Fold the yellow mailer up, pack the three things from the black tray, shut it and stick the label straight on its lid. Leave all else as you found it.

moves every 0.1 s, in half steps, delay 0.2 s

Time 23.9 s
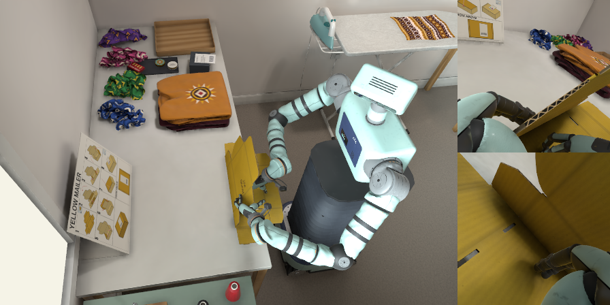C554 R540842438503600501401503485080t513489603i518589604m503592605e567806516 L536818418535546581594479472081t512511603i519414605m504408604e613807355

Rm505489502 L460484497i499497499
Rm505488502 L418472491498498499500i499498499m499504501
L401486481497492497500m499503501
L405506466496488499500
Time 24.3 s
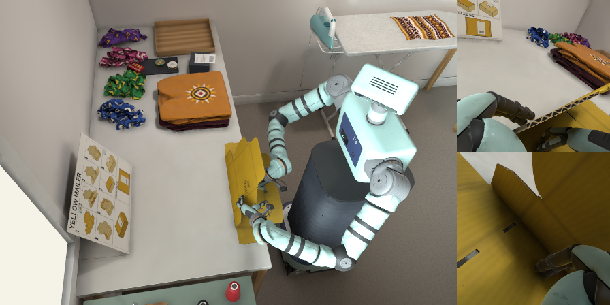C554 R540842438503600501401503485080t513489603i518589604m503592605e567806516 L532817417536546581593479471081t513511603i518412605m504410605e611806356

Rm504488503 L428520443490488502500i500499500m500501500
L451528421485490503500m500499500
L472530407482492503500m500498499
L493536407479494503500
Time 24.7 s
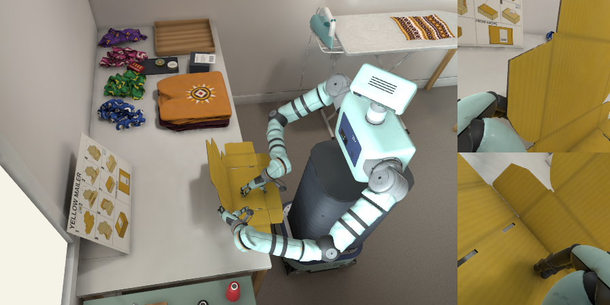C554 R539842439503600500401503485080t513489603i518589604m504591605e567806516 L514819407531550581595477478081t513511603i518411604m503412606e597799361

L525550437478494505500
Rm504487502 L549562479480494504500
L548550533489496504500
L537526571495498503500
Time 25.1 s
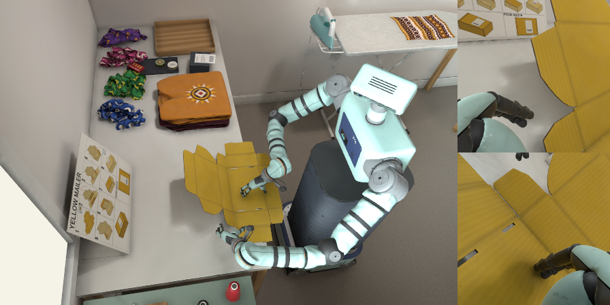C554 R539841438503600501401503485080t513489603i518589604m504591605e567806516 L516830392526562574596477486081t513511603i518411604m503411605e599797358

L533496557
Rm503488503 L538474527499502502500
Rm502488503 L541466520494504500500
L540468527490504502500
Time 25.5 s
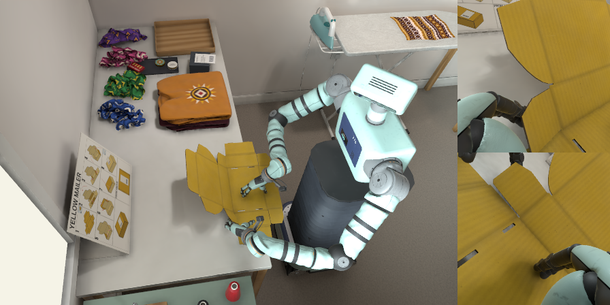C554 R539841438503600500401503485080t513489603i518589604m505589605e567805516 L525833402523566571597479488081t513511603i518410604m503411605e610804354

L533472536492502501500
L525478542494502500500
Rm502488502 L512486550i501502501
L501492554
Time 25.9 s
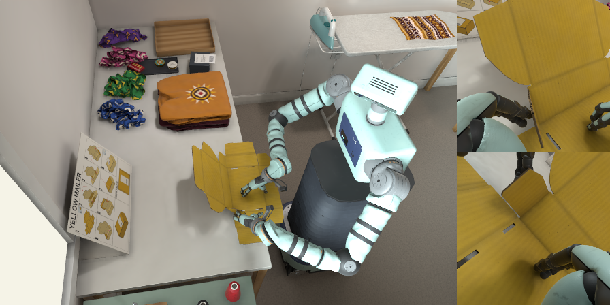C554 R539841438503600501401503485080t513489603i518589604m504590605e567805516 L532827409523571566597479489081t513511603i517410604m503411605e613802350

L487500552
L478504544
Rm501488502 L484504528
L497500503
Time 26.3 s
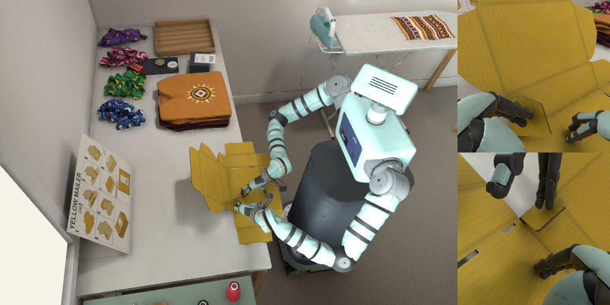C554 R539841438503600501401503485080t513489603i518589604m504589605e567805516 L531827419524571566597479488081t513511603i518411604m503411605e609803354

L516492456
L531486418499500502500
L532482422492504509500
Rm501489503 L528484443487508518500i500499500e540492469
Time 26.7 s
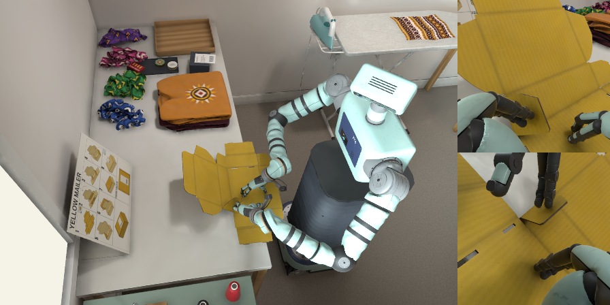C554 R539841438503600500401503484080t513489603i518589604m504589605e566805516 L533826412523571566597479488081t513511603i518412605m503410605e612802351

L525484453483508523500e539498476
L522484456483508523500
L515490473490504512500
Rm501488502
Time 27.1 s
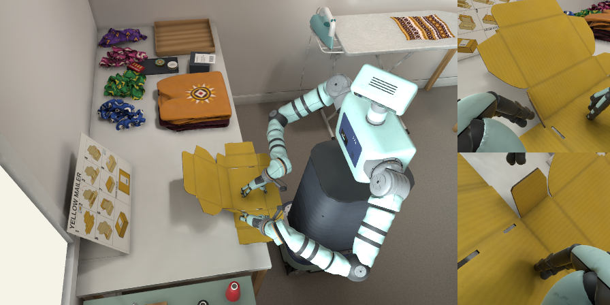C554 R540841438503600500401503484080t513489603i518589604m504590605e566806516 L538823400514581556599493485081t513511603i518412605m503410605e621800344

hold
L499498502500502500500
hold
hold
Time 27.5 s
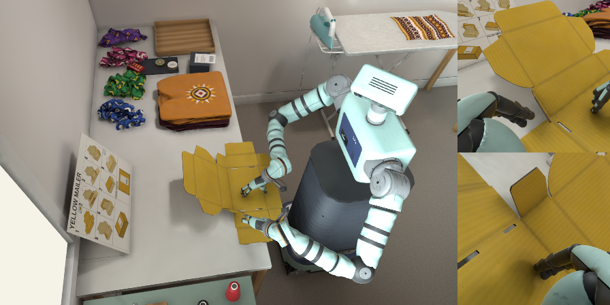C554 R539841438503600500401503484080t513489603i518589604m503590605e566806516 L539823399514583555599494484081t513511603i518412605m503410605e622800343

hold
hold
hold
L499496504
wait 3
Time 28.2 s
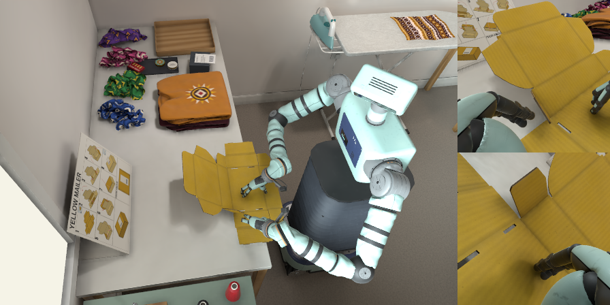C554 R539841438503600500401503484080t513489603i518589604m503590605e566806516 L538823399514583555598494484081t513511603i518412605m503410605e622800344

R503484508500492494500t500510501i500495501m500491500 L549510498510480506500t500495501i499506500m500506500
R501460511498484499500i500489501m500488500 L598520497521462513500t500489501i499511500m500512500e644542492
R498462511499470502500i500494501m500497499 L618518501527460515500t500492501i500505500e670550514
R497484513499458502500t500505500i500495500m500497500 L614520508534464513500t500494500i500504500m500506500e671550541
R491498513498454499500t500504501i500499500 L599528519539474510500t500497500i500504500m500501500e651542558
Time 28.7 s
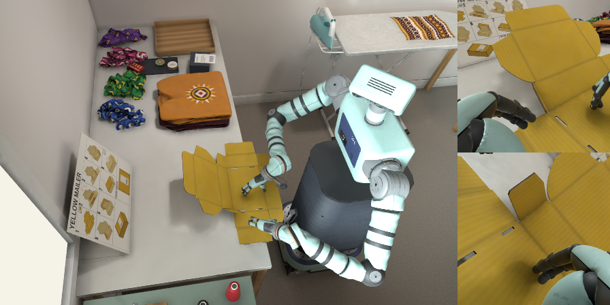C554 R539837439502600500403502476069t513498604i518581606m504579605e564803520 L551826399498577564600501501071t513503604i517421605m503419605e647807344

R488500514498454499500t500511501i500494501m500496500 L580532526545482509500t500490501i500509501m500503501
R487500512497452500500t500501500i500501500m500500499 L564534533549488508500t500499500i500501500m500501500
R488500511497452500500t500505500i500497500m500499500 L555536534550494506500i500498500e570510547
R491500511497454500500t500495499i500500499m500501500 L551536536553496506500e559522566
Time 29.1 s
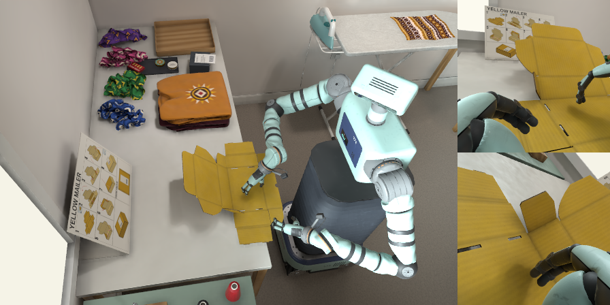C554 R538836441502600501415502448062t513503605i518578606m504577605e562799528 L568831403481558580598506519062t513498605i518425605m503422605e670813353

R492500512497454500500 L550536537553496506500e553538598
R492500512497452500500 L544538543550498506500e539544620
R492500512497452500500 L534542553549498508500e518542621
R490500512499454502500 L511552567548498509500
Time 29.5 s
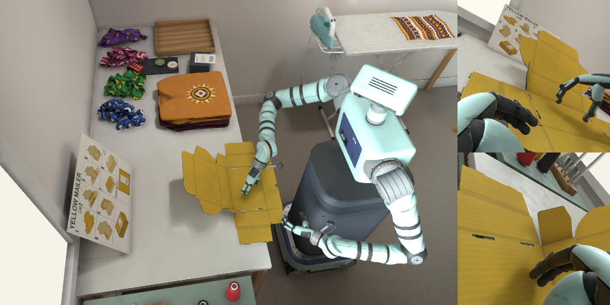C554 R535837443501600500439500421061t513503604i518577605m504577605e561794535 L579838411475522594597502525063t513499605i518423605m503423605e685818369

R488502511499454502500 L485558582542500507500
R489500509497452500500 L455538593524500502500
R492500509497452500500 L437516589508500499500
R492500509499454502500 L456504554
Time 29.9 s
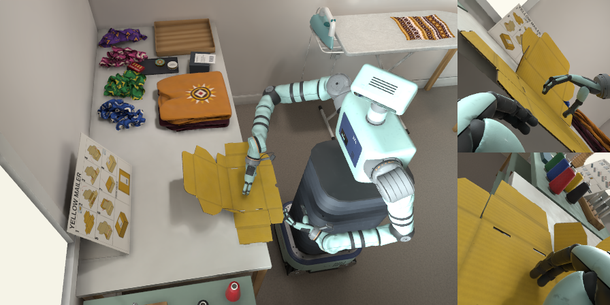C554 R533837445500600499470499405063t513501604i518577605m504577605e559790538 L582848425473486595596499527063t513499604i518423605m503423605e682827395

R493502508499456502500
R499510504500472500500
R502520501
R502526501
